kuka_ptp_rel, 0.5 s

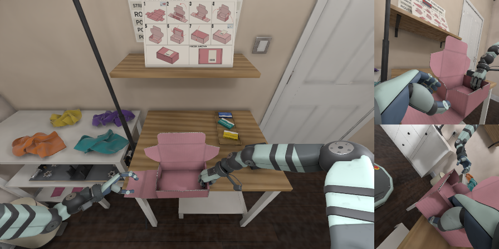R joints 100 35 46 100 17 -18 -112, 441 -92 801, 1 0 -100, -2 100 0, 3, tips 13 35 104, 17 51 105, 3 52 105, -10 53 101. L joints 99 64 10 103 -58 -24 -44, 408 224 872, -3 -90 -43, -94 17 -29, 36, tips 13 -15 105, 18 -63 106, 4 -64 105, -10 -65 102. Torso joints 716. Base. Head 0 42. Camera 135 1 1456, 74 0 -67, 0 -100 0

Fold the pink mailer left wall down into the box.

R: GRIP(0.0)
L: PTP_REL {A1 4.22, A2 -0.10, A3 -9.13, A4 -3.87, A5 -3.06, A6 -6.83, A7 -20.86}
L: GRIP(36.3)
